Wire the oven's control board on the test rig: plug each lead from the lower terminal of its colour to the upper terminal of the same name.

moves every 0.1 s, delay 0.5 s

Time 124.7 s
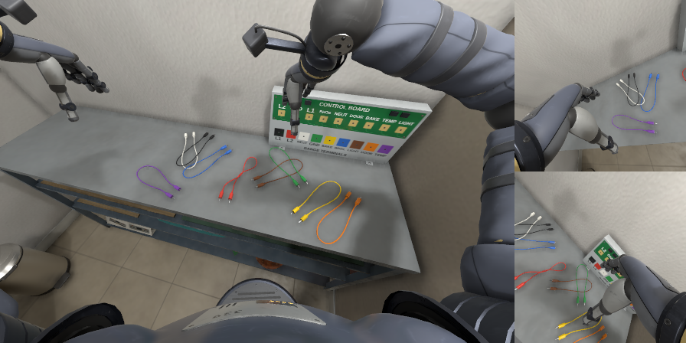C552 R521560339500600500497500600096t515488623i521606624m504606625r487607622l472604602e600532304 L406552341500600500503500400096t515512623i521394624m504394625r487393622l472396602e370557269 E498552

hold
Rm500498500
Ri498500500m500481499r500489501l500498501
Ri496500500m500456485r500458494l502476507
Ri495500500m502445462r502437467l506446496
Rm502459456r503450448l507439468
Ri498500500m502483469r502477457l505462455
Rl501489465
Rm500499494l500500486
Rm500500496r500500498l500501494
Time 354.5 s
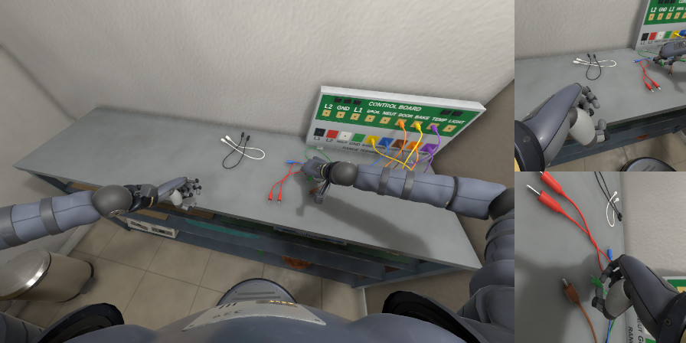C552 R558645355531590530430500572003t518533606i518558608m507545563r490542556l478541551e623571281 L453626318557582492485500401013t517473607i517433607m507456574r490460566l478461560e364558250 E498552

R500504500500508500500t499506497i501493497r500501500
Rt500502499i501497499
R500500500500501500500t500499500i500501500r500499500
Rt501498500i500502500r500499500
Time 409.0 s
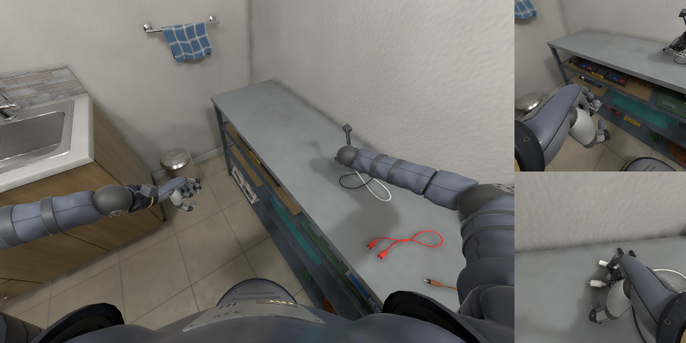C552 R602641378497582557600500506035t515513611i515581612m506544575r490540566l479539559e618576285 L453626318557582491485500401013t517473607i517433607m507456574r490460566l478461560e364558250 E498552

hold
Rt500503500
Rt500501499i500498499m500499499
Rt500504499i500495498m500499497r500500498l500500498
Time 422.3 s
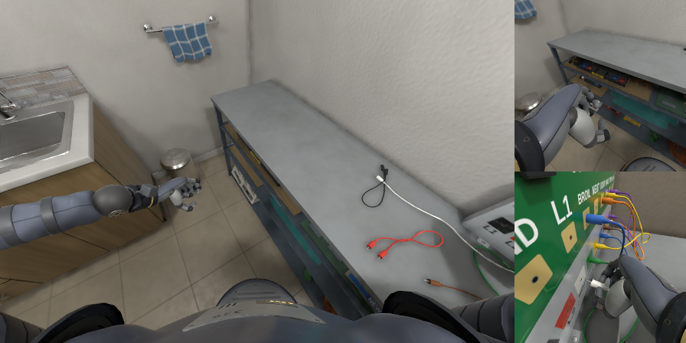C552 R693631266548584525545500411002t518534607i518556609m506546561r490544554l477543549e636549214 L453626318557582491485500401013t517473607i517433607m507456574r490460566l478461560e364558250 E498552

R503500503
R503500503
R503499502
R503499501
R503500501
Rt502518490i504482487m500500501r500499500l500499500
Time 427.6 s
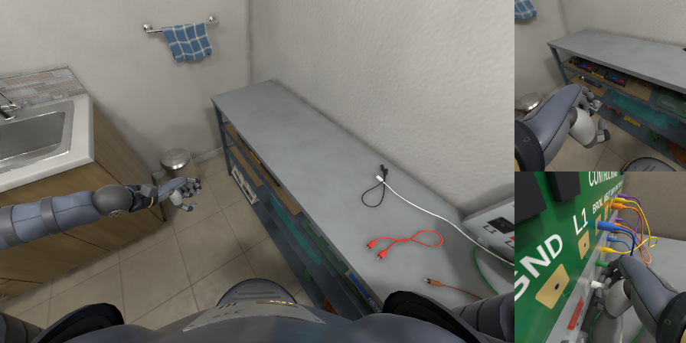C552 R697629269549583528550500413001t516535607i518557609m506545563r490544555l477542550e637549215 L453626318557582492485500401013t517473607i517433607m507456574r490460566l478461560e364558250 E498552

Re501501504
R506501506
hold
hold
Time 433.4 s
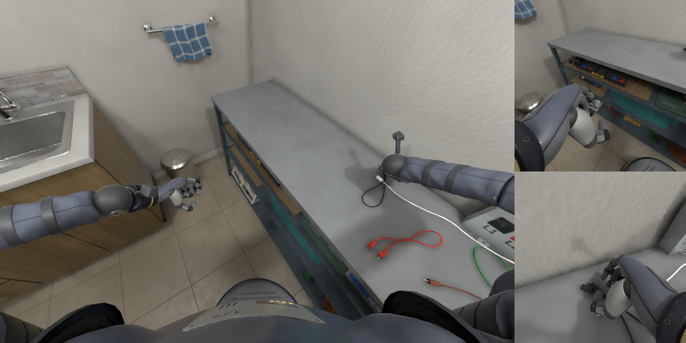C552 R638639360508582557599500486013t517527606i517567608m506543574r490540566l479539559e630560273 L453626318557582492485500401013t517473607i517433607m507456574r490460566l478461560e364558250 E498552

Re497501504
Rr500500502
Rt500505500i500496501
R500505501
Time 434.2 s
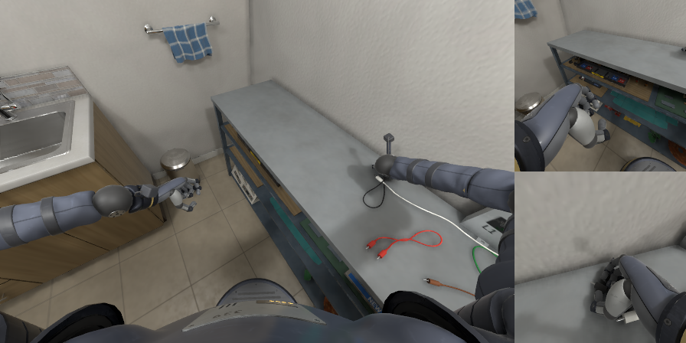C552 R640648370505582557600500491013t517527606i518567607m506543574r490540565l479539559e625564281 L453626318557582492485500401013t517473607i517433607m507456574r490460566l478461560e364558251 E498552

Ri500497501
Ri500497501
Ri500497501
Ri500497501
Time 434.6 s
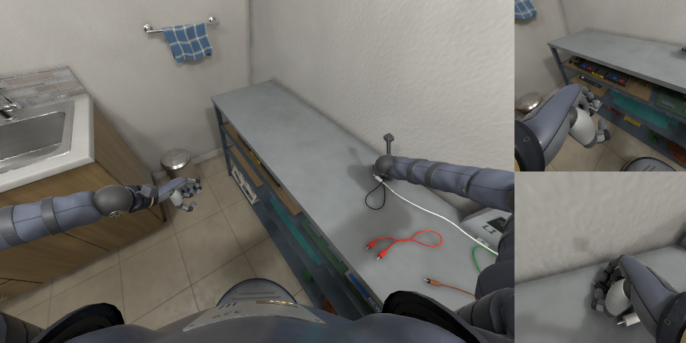C552 R640648370505582557600499491006t517531606i518562606m506543574r490540565l479539559e625564281 L453626318557582492485500401013t517473607i517433607m507456574r490460566l478461560e364558251 E498552

Ri500496501
Ri500496501
Rt500501500i500501500
Rt500504499i500499499m500501500r500500499l500501500
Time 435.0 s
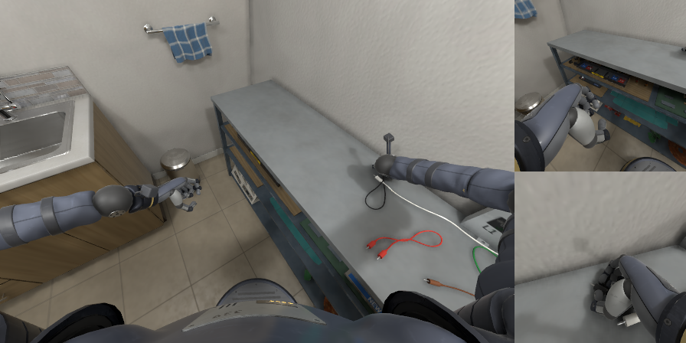C552 R640648370505582557600499491007t517528606i519557606m506543574r490540566l479539559e625564281 L453626318557582492485500401013t517473607i517433607m507456574r490460566l478461560e364558251 E498552

Rt501507497i501496497m500500497r500500497l501501498
Rt501508497i501494497m500500497
Rm500500497r500500497l501500497
Rt499506496m500500497r500500497
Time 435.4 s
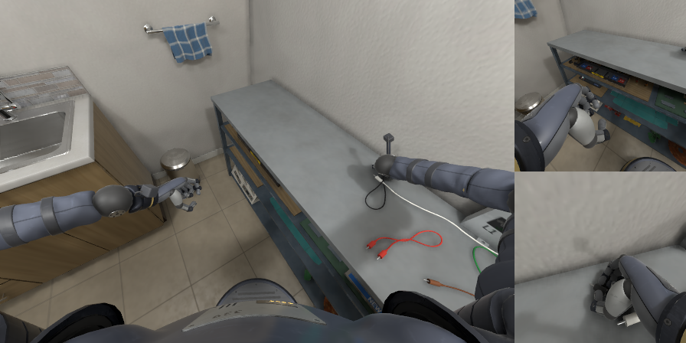C552 R640648370505582557600500491006t517528606i519553608m506543573r490540566l479539559e625564281 L453626318557582492485500401013t517473607i517433607m507456574r490460566l478461560e364558251 E498552

Rm500500497l500500498
Rt498505495m500500497r500500497l500500498
hold
R501502499t499511492i503487492m500500497r499501498l500501498
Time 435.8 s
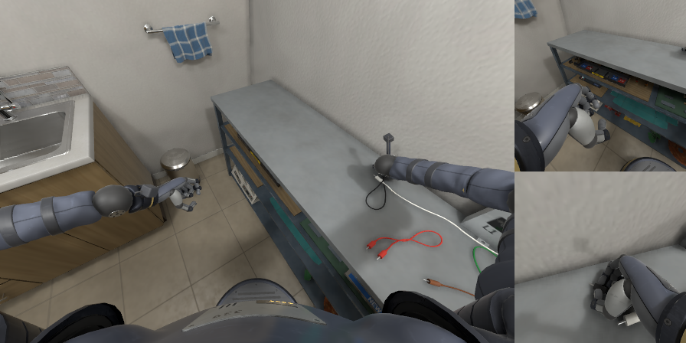C552 R639648370505582557600500491004t518530607i519555607m506544572r490540564l479539558e625564281 L453626318557582492485500401013t517473607i517433607m507456574r490460566l478461560e364558250 E498552

R501500499t500521485i505479484m500501498
R501497499t502527480i507474478m500501498r499501499
R500493500t502527479r500501498l500501498
R500488500t501527479i506475481m500500498
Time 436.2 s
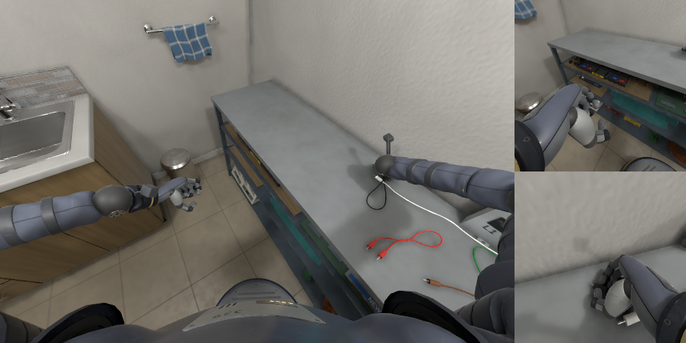C552 R639648370505582557600500491003t519531608i519555608m507544567r491540560l479539555e625564281 L453626318557582492485500401013t517473607i517433607m507456574r490460566l478461560e364558250 E498552

R500484500t501521484i503486492m500500497r500501497l500501498
R500483499t500516490i502489495l500501498
R500486499t501519488i503487492m500501499r500501499l500501499
R500492500t502522486i504484488r500501500
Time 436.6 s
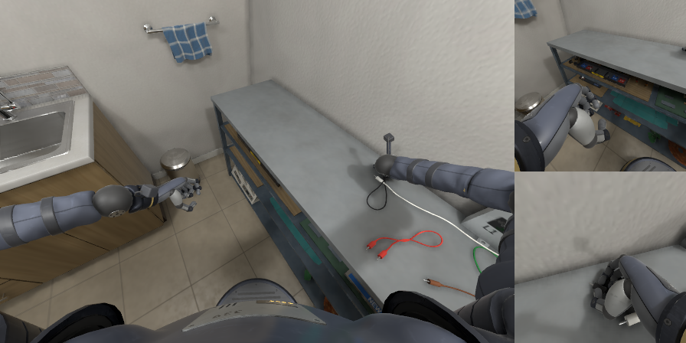C552 R639648370505582557600500491003t519531609i519554607m507545565r490541558l479540553e625564280 L453626318557582491485500401013t517473607i517433607m507456574r490460566l478461560e364558250 E498552

Rt502524483i504482485m500500501
Rt503526480i505480482
R500500500t503524481i505481483l501500501
R500499498t503522483i505483484m500500501r500500501
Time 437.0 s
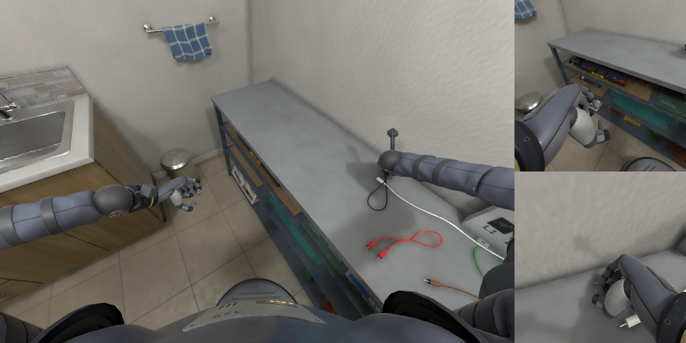C552 R639642370505582557600500491000t520538605i520547605m507545562r490542555l478542551e627562278 L453626318557582492485500401013t517473607i517433607m507456574r490460566l478461560e364558250 E498552

R498497491500504500500t501512493i502493493m500500502r500499502
R495495482500508500500t498491504i498516505m500499504r500499504l501498505
R493496477500510500500t495475506i495534507m500499510r500498508l501496506
R493497475500511500500t496470505i496534507m500499506r500499505l501498506
R494498478500510500500t498479502m499500506l500499504
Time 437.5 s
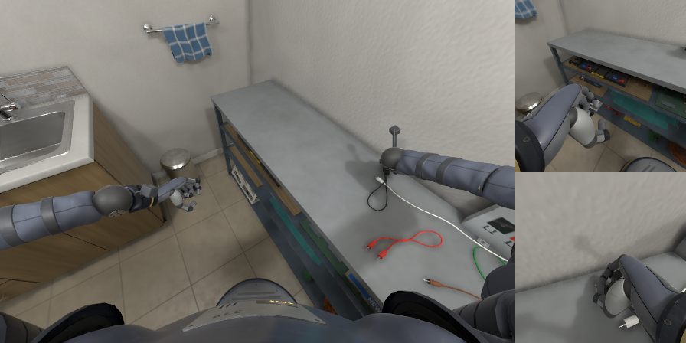C552 R639640370505582557600500491000t519540605i520548605m507545562r490543555l478542550e627561277 L453626318557582492485500401013t517473607i517433607m507456574r490460566l478461560e364558250 E498552

R496499482500508500500t500491500i499507500m499500504r500500502
R498500490t500498500i499501500m500500503l500500502
Ri500499500r500500502
Rt500501500r500500502
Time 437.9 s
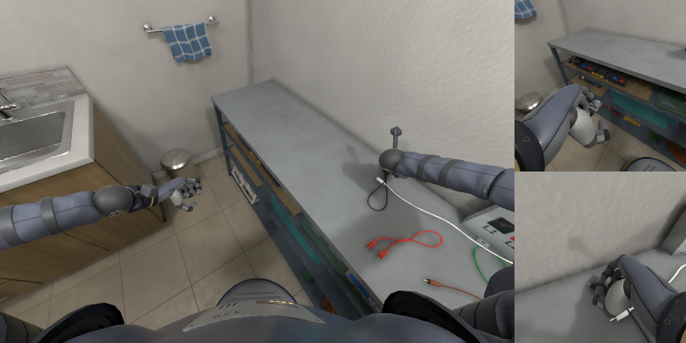C552 R638638363510582556598500482007t517531609i518563610m507544567r490541560l479540555e629560275 L453626318557582491485500401013t517473607i517433607m507456574r490460566l478461560e364558250 E498552

Ri500499500
Ri500499500
hold
Rt500501500i500499500
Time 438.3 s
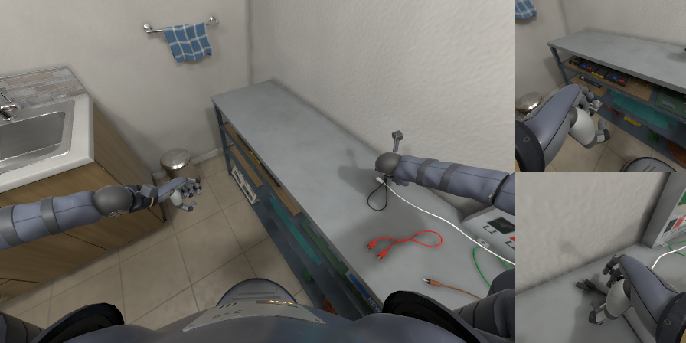C552 R636637356517582555596500471038t515510611i515584612m506544574r490541564l479539559e630560273 L453626318557582491485500401013t517473607i517433607m507456574r490460566l478461560e364558250 E498552

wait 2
R500501510500503500500
R500503520500505500500
R500506526500506500500e483504527
R501509526500506500500
R501512524
R501516519
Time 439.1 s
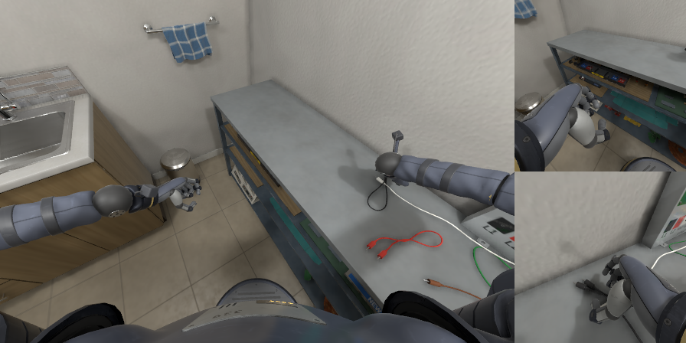C552 R636638356517582555596500471035t515513611i515582612m506544574r490541566l479539560e630560273 L453626318557582492485500401013t517473607i517433607m507456574r490460566l478461560e364558250 E498552

R501516513
R501514507
R500508502
R500503500
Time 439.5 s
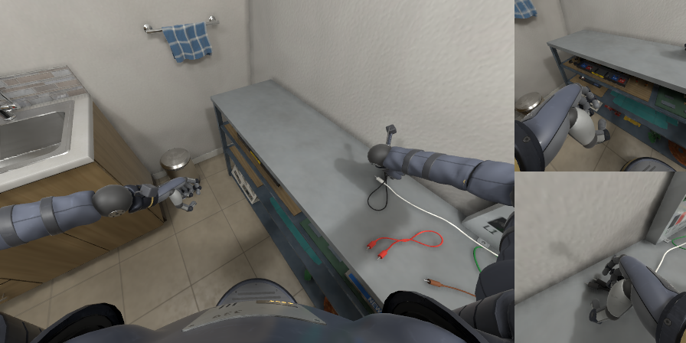C552 R637640365521582553593500463035t515513611i515582612m506544574r490541566l479539560e623562283 L453626318557582491485500401013t517473607i517433607m507456574r490460566l478461560e364558250 E498552

R498501501r500499500
R496500502
R493500504i500499500
R491500505
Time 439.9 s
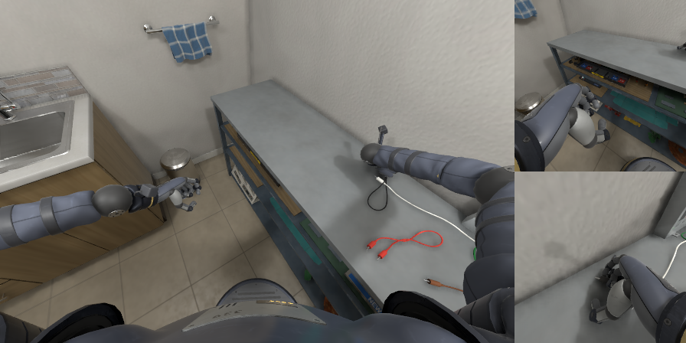C552 R637646372522582553593500462035t515513611i515582612m506544574r490541566l479539560e618567289 L453626318557582492485500401013t517473607i517433607m507456574r490460566l478461560e364558250 E498552

R489500505r499500500
R488500504
R488500503
R489500502
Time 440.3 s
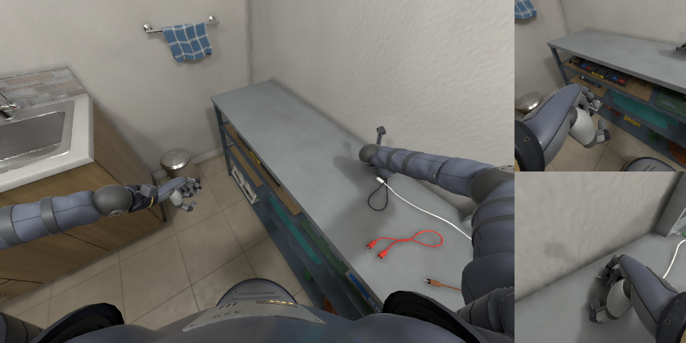C552 R636647372522582553593500463035t515513611i515582612m506544574r490540566l479539560e617568290 L452626318557582492485500401013t517473607i517433607m507456574r490460566l478461560e364558250 E498552

R491500502
R493500501
hold
R499499500r501501500
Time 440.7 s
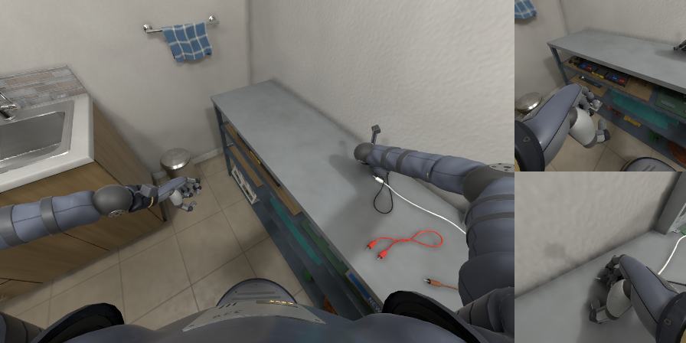C552 R632647374521582553593500463035t515513611i515581612m506544574r490540566l479539560e615569292 L453626318557582492485500401013t517473607i517433607m507456574r490460566l478461560e364558250 E498552

R502492497500495500500e509490494
R504485492500490500500
R507484486500486500500
R508487483500484500500t501504496i501497495
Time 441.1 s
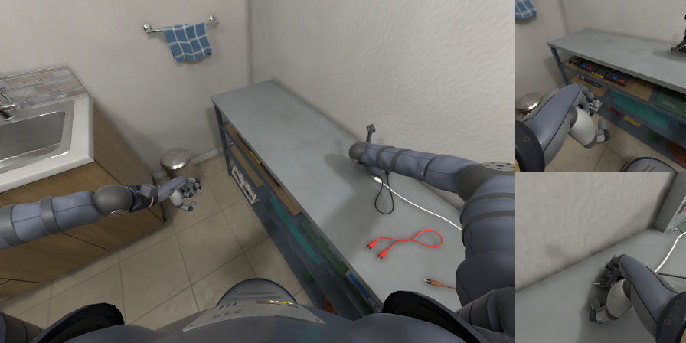C552 R628647375522582553593500463035t515513611i515581612m506544574r489540566l479539560e613569293 L453626318557582492485500401013t517473607i517433607m507456574r490460566l478461560e364558250 E498552

R509490481500483500500t502512495i502489495
R509492481500482500500i502489496
R509494480500482500500t501509498i500493499
R509494480500484501500t500501500i500495500
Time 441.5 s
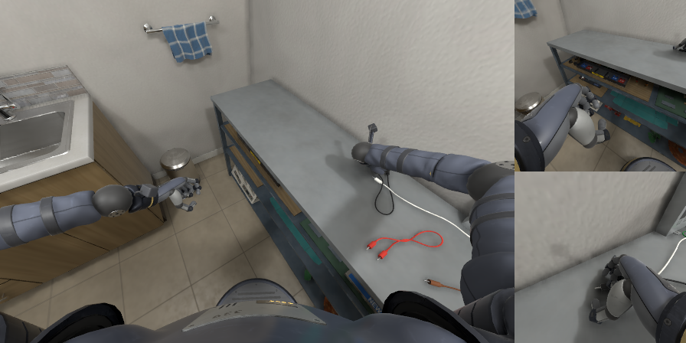C552 R628644373518582555595500469035t515513611i515581612m506544574r490541566l479539560e617566290 L453626318557582491485500401013t517473607i517433607m507456574r490460566l478461560e364558250 E498552

R508495483500486501500
R506497487500489500500
R503499492500494500500t500503500
Rt500500499i500499500
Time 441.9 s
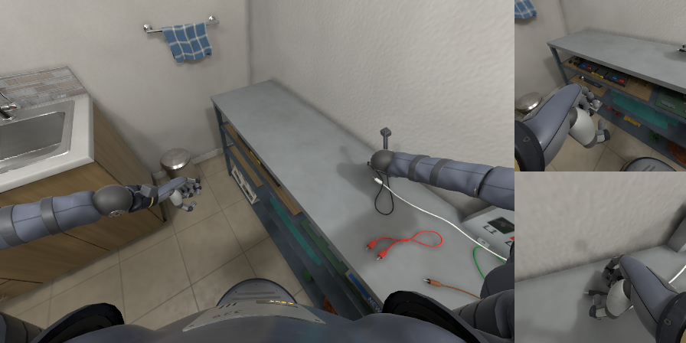C552 R631639366504582557600500494021t517522607i517572607m506544574r490541566l479539560e628561276 L453626318557582491485500401013t517473607i517433607m507456574r490460566l478461560e364558250 E498552

Rt501503499i501496499m500500498r500500498l500500498
Rt500500499i500499500m499500500r499500500l500500499
Rt500504499i500497499m500500499r500500499l500500499
Rt500501501i499502501m500500501r500500501l500500501
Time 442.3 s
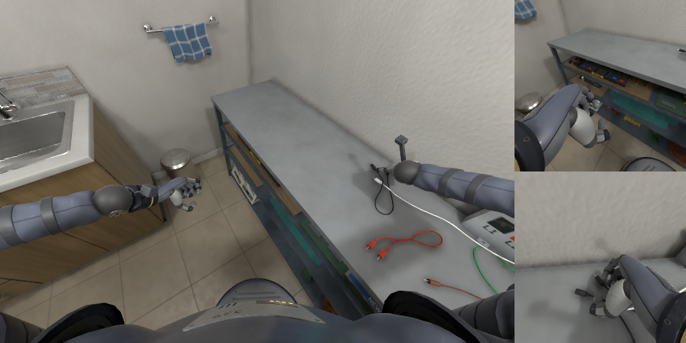C552 R634637359492582557599500515017t517523607i517567608m506544574r490541566l479539560e634558263 L453626318557582492485500401013t517473607i517433607m507456574r490460566l478461560e364558250 E498552

hold
hold
R495506508i500501500
R491513516e491504523
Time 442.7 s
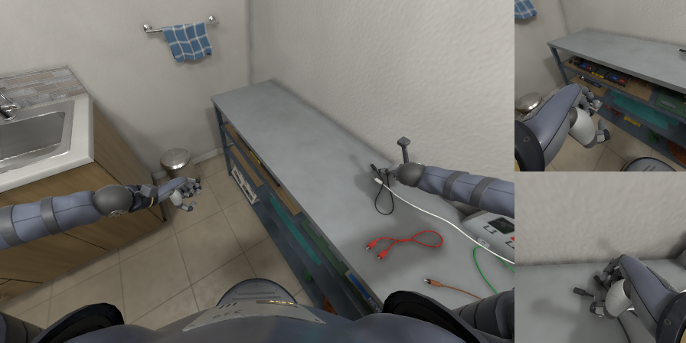C552 R634637358490582556599500516014t517526606i518565607m506544573r490541565l479539559e635557261 L453626318557582491485500401013t517473607i517433607m507456574r490460566l478461560e364558250 E498552

R489516520500501499500
R491515520
R494514516
R498513511
